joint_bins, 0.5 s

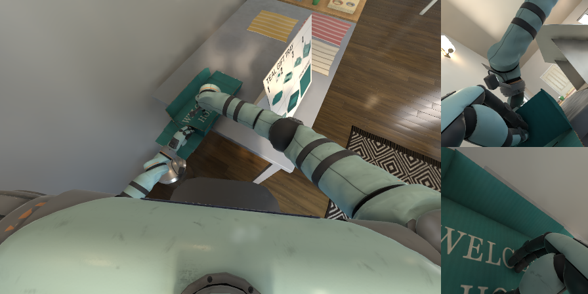R joints 61 -3 -61 50 42 -59 55, 521 144 815, 0 0 -100, 86 51 0, 37, tips 13 14 105, 18 64 105, 3 64 105. L joints -16 25 -21 107 -4 18 10, 380 165 844, 75 -36 -55, -50 24 -83, 0, tips 13 -34 105, 18 -42 105, 3 -40 105. Torso joints 295. Base. Head 6 63. Camera 88 7 1400, 39 4 -92, 10 -100 -1

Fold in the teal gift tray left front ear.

128 128 128 128 128 128 128 131 128 128 128 128 128 128 128 128 127 147 122 125 115 129 124 130 0 128 128 128 128 128 128 128 128 128 128 128 128 128 128 128
